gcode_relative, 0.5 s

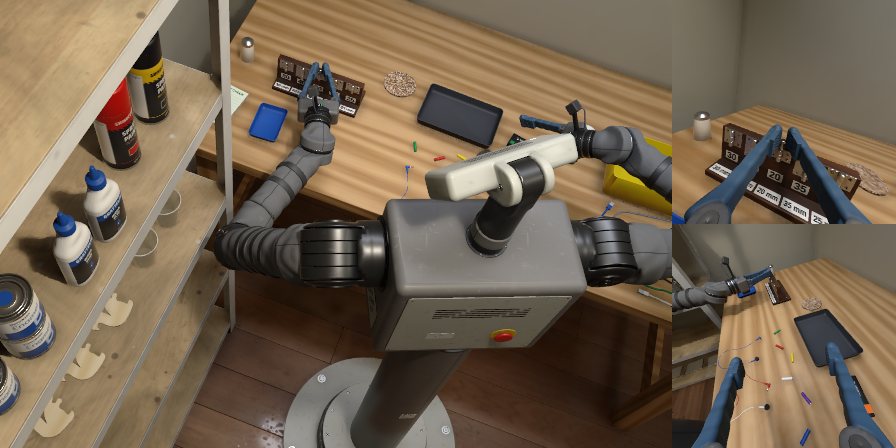R 474 -249 168, 47 69 -55, 82 -57 -2, 124. L 732 194 110, 99 -10 -2, -10 -99 4, 7. Camera -526 396 1495, 50 -13 -86, -7 -99 11

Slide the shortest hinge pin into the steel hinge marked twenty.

T2 G91 G1 X0.1 Y0.0 Z-3.0 A0.0 B0.0 C0.0 S15.3
